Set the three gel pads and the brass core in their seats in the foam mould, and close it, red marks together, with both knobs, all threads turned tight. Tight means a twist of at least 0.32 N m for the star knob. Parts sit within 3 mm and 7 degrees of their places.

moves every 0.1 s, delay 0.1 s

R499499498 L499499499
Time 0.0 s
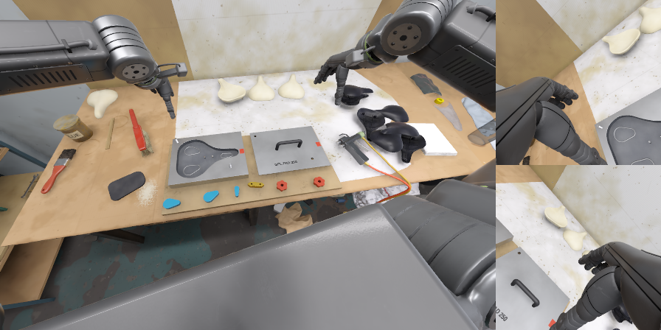C558 R551564354500600500469500595081t513490603i518589604m503590605r489590602l476588586e615540286 L442572350500600500531500405080t513510603i518411604m503410605r489410602l476412586e397516274

hold
Li501500500r500509501l500502501
Lm501500500r500536496l502520506
L500500498i502500500m502500500r502553473l505545497
R500499499 Lr502543457l506551473
Lr502519463l503531461
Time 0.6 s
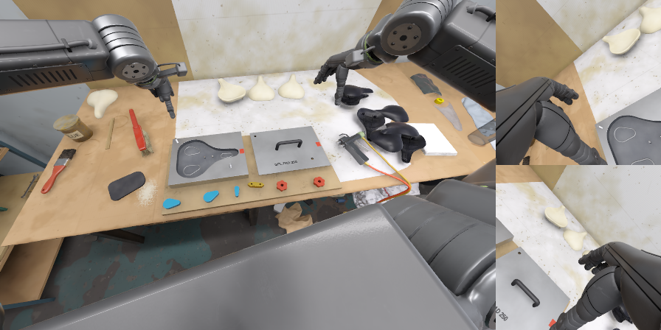C558 R551564354500600500469500595081t513490603i518589604m503590605r489590602l476588586e615540286 L442572350500600500531500405080t513510603i519411604m504410605r489448596l478436591e397516274

Ll501509472
Ll500500487
Lr500499496l501500495
hold
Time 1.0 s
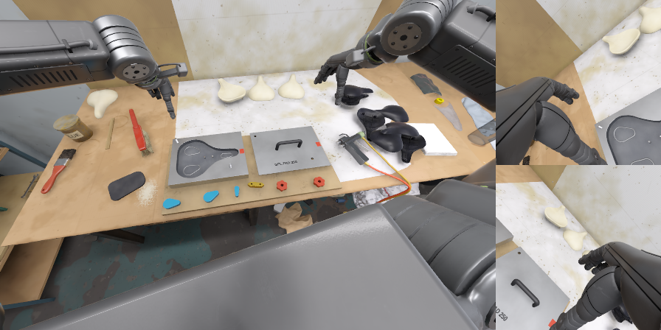C558 R551564354500600500469500595081t513490603i518589604m503590605r489590602l476588586e615540286 L442573350500600500531500405080t513511603i520411604m505410605r491467559l482468553e397516274

Ri501500500r500491501l500498501 Lr500500498
Rm501500500r500464495l502480506 Lr500500499
Ri502500500m502500500r502447472l505455497
Rr502458456l506449473
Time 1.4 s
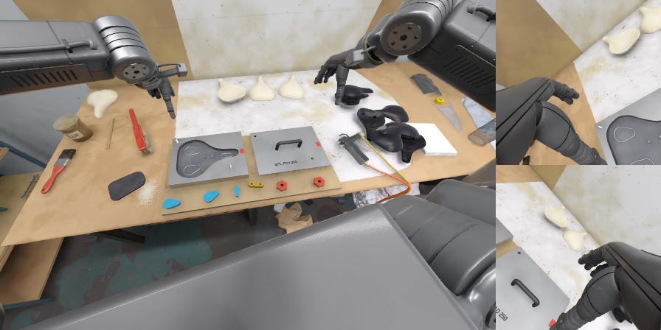C558 R551564354500600500469500595081t513490603i518589604m504590605r489575603l477582589e616540286 L442573350500600500531500405080t513511603i520411604m505410605r492467556l482468550e397516274

Rl503469461
Rr501497483l502491469
Rl500500489
Rr500501496l501500496
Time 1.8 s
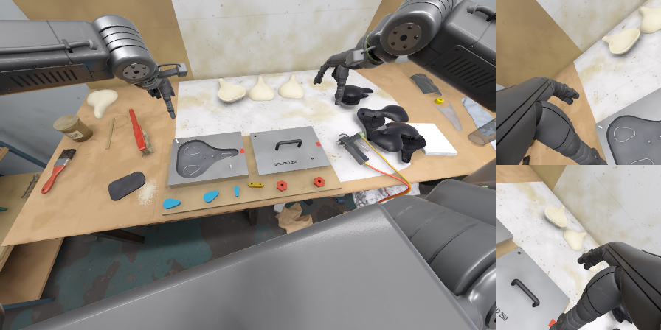C558 R551564354500600500469500595081t513489603i520589604m505590605r491533560l482532554e615540286 L442573350500600500531500405080t513511603i520411604m505410605r492466556l482468550e397516274

B500500494
Rl500501498 B500500479
Rr500500499 B500500461
B500500449
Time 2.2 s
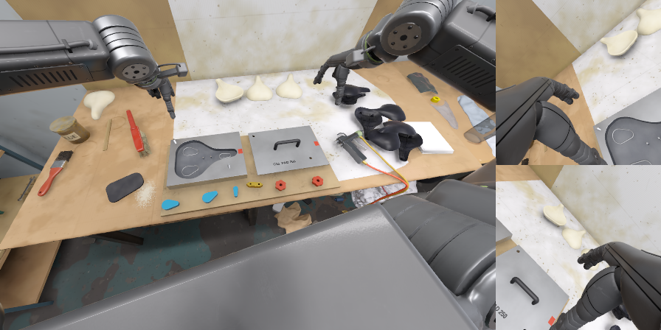C558 R551564354500600500469500595081t513489603i520589604m505590605r492534556l482532551e616540286 L442573350500600500531500405080t513511603i520411604m505410605r492466556l482468550e397516274

B500500446
B500500454
B500500469
hold
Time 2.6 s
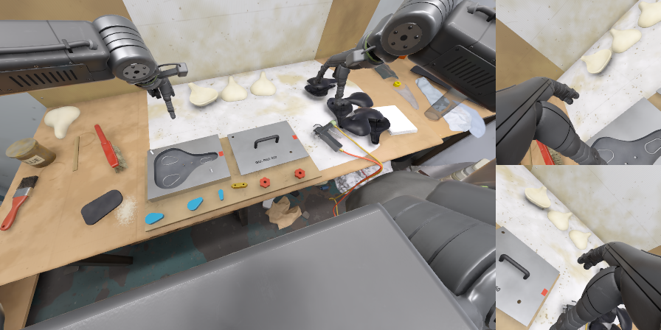C558 R551564354500600500469500595081t513489603i520589604m505590605r492534556l482533550e615540286 L442572350500600500531500405080t513511603i520411604m505410605r492466556l482468550e396516274

hold
hold
hold
hold
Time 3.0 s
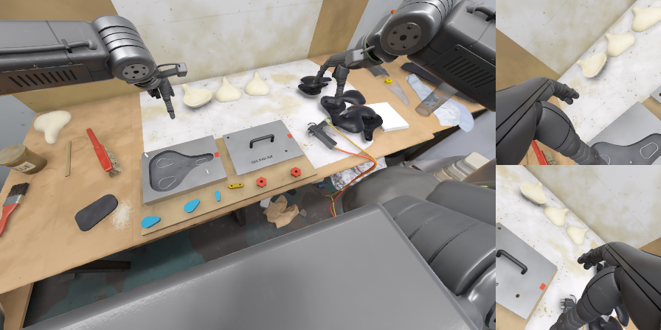C558 R551564354500600500469500595081t513489603i520589604m505590605r492534556l482533550e616540286 L442573350500600500531500405080t513511603i520411604m505410605r492466556l482468550e397516274

hold
hold
hold
R493504495t500504501i500494501m500496500 L496504493500501500500t500496501i500507501m500504500
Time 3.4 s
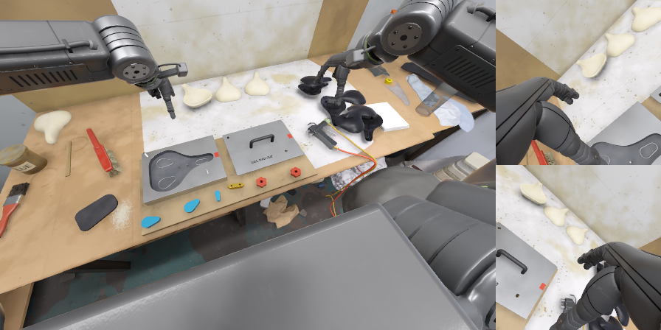C558 R551564354500600500469500595081t513489603i520589604m505590605r492534556l482533550e615540286 L442572350500600500531500405080t513511603i520411604m505410605r492466556l482468550e397516274

R485511491t500509501i500488501m500491500 L493511487500502500500t500491501i500512501m500510500
R472523484500501500500t500511501i500486501m500488500 L487523475500503500500t500489501i500514500m500512500
R459534478t500512500i500495500m500488500 L480533463500505500500t500487500i500505500m500512500
R448543472500501500500t500505500i500496500m500495500 L474543453500507500500t500495500i500505500m500505500
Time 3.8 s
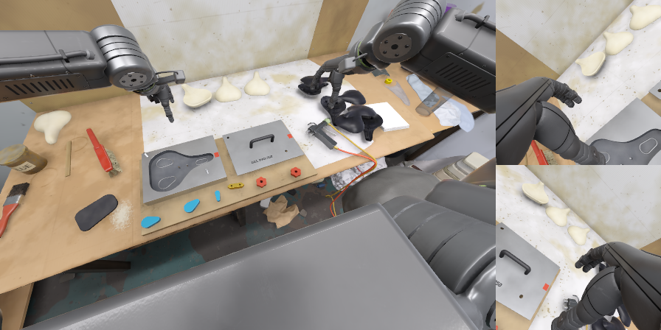C558 R547568352500600500469500595069t513498605i520577606m505581605r492534556l482533550e615539287 L440576347500600500529500404068t513502605i520423605m505420605r492466556l482468550e393518271

R442548468500501500500t500504500m500496500 L471548447500508499500t500495500i500503500m500505500e463524462
R440551467500502500500t500505500i500497500 L471552445500508499500t500496500i500504500m500502500
R439552466t500502500i500499500e454473554 L471552444500508499500t500498500i500501500m500502500
R439552466500501501500t500504500i500498500m500498500e441480560 L471553443499508500500t500496500i500502500m500502500
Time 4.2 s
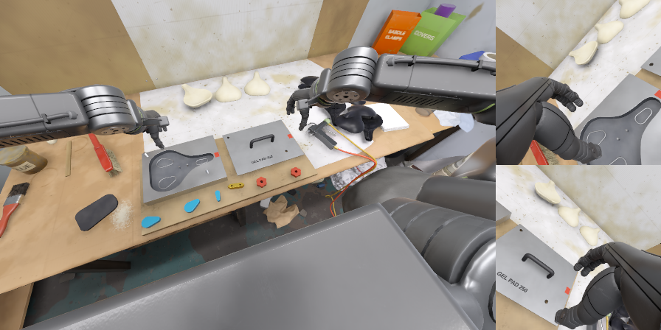C558 R530583343501600500471500596056t513505605i520573606m505574605r492534556l482533550e609533297 L432591332500600500521500402054t513494605i520428605m505427605r492466556l482468550e382526260

R439552466500501501500t500499500i500500499m500499500e428490563 L471552443499508500500t499500500i500499500m500501500
R439552466e418505561 L472552443499508500500t500501500i500499500e476544439
R439552466500502502500i500501500e411518555 L472552443500508500500e481545433
R438552466e401521545 L471553443500508500500t500501500e488540430
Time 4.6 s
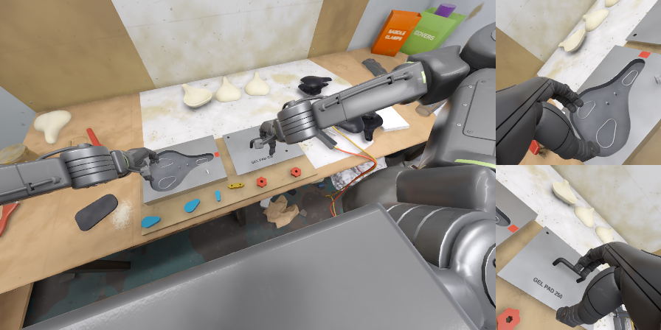C558 R510600333502600500473500596054t513507605i520572605m505573605r492534556l482533550e587528317 L422608313500600500512500401052t513493605i520428605m505428605r492466556l482468550e372537242

R439552465500502502500e390515533 L470552444500508500500e494531432
R439552465e381508518 L473551447500508500500e500522439
R440551467500502501500e384512504 L475548452500507500500e503515451
R443549468e400525494 L481539463499505500500
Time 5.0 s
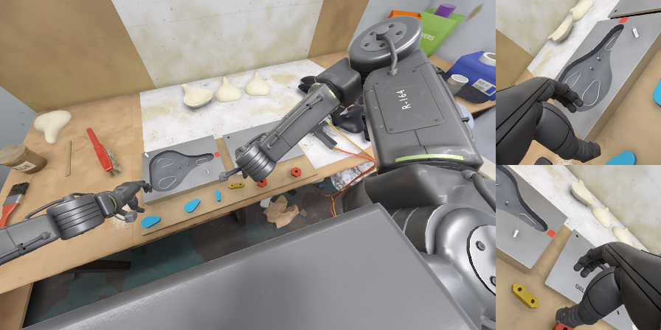C558 R490618322501600500475500597055t513506605i520573605m505573605r492534556l482533550e552534330 L413626296500600500503500400053t513494605i520428605m505428605r492466556l482468550e369549220

R447546471 L488528475499503500500
R459536476 L495516487
R471526483500501501500
R484514490
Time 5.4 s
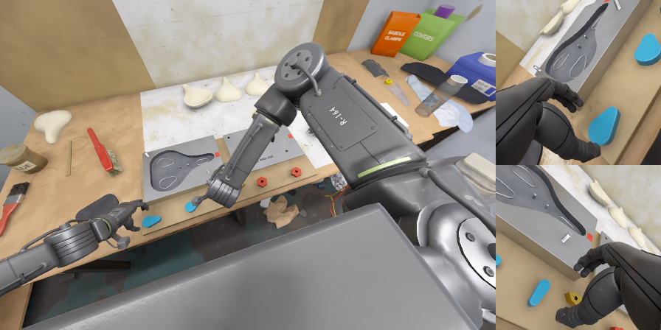C558 R473634313501600500476500597055t513506605i520573605m505573605r492534556l482533550e524544328 L408637286501600500498500400053t513494605i520428605m505428605r492466556l482468550e371552212

hold
hold
hold
hold
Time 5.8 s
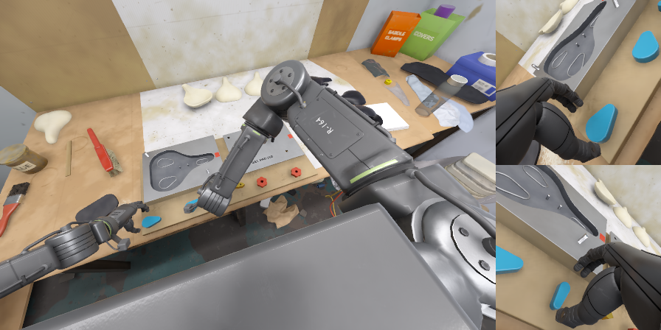C558 R468637310500600500477500597055t513506605i520573605m505573605r492534556l482533550e519548326 L408638285501600500498500400053t513494605i520428605m505428605r492466556l482468550e370552212

hold
hold
R502499499
L502498499
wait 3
R502504500500499500500 L502504500
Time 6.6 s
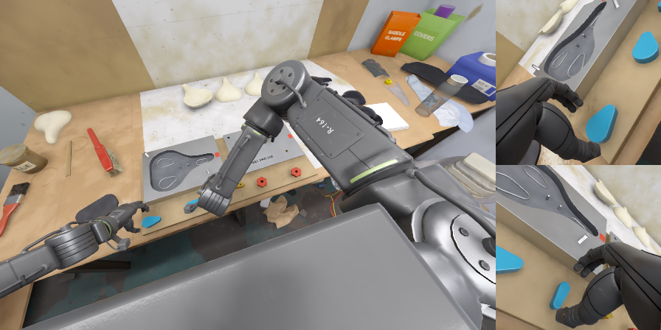C558 R468637310500600500477500597055t513506605i520573605m505573605r492534556l482533550e519548326 L408637285501600500498500400053t513494605i520428605m505428605r492466556l482468550e370552212

R502510500 L502510500
R503517500500498500500e495510497 L503517500501500501500
R502521501 L503521500
R502519501 L502519500
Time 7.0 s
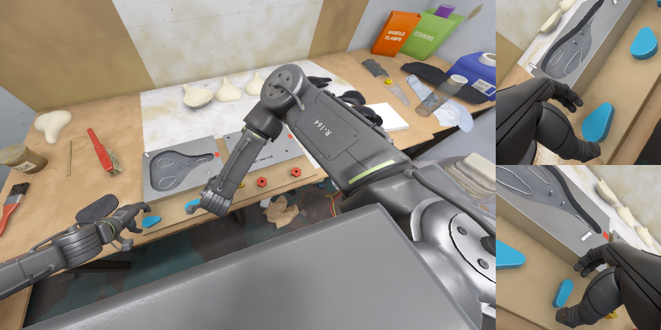C558 R469641310500600500476500597055t513506605i520573605m505573605r492534556l482533550e519550326 L408641286500600500498500400053t513494605i520428605m505428605r492466556l482468550e370553214

R502515500500499500500t500503500i500497500m500497500 L501514500t500497500i500503500m500503500
R502509499t500505500i500495500m500495500 L501509499t500495500i500505500m500505500
R501505499i500495500m500495500 Li500505500m500505500
Rt500505500i500495500m500495500 L501502499t500496500i500505500m500505500
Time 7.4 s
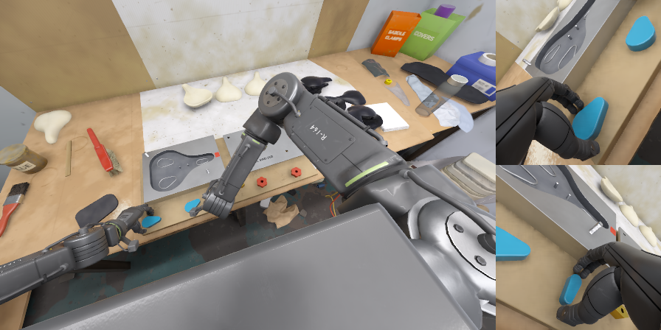C558 R469646310500600500475500597048t513509605i520569605m505569605r492534556l482533550e518553325 L409646286500600500498500400046t513490605i520431605m505432605r492466556l482468550e370555217

R501501500t500504500i500495500m500495500 L501501500t500496500i500505500m500505500
R501501499t500504500i500495500m500495500 Lt500496500i500505500m500505500
Rt500499500i500495500m500498500 Lt500496500i500505500m500505500
Rt500503500i500499500 Lt500501500i501500500m500505500
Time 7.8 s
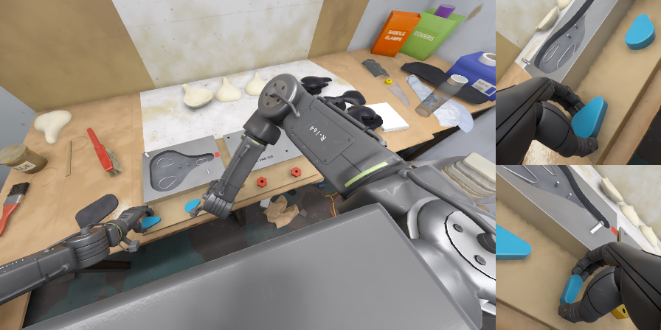C558 R469646310500600500475500597040t513512605i520564605m505564606r492534556l482533550e518554325 L409647286500600501498501400037t513487605i520437605m505438606r492466556l482468550e370555217

Rt500510499i500497500m500496499r500500498l500500498 Lt500496499i500502499m500501499
Rt501515498i499496499m500494498 Lt501489498i499504499m500503498r500500498l500499498
R501500500t501513498i499495499r500500497l501500498 Lt501483497i499507499m500505498l501500498
R501496500t501514497i499492498m500492498l501501498 Lm500507498r500500497l501500498
R501489500r500500498 Li499508499m500508498l501500498
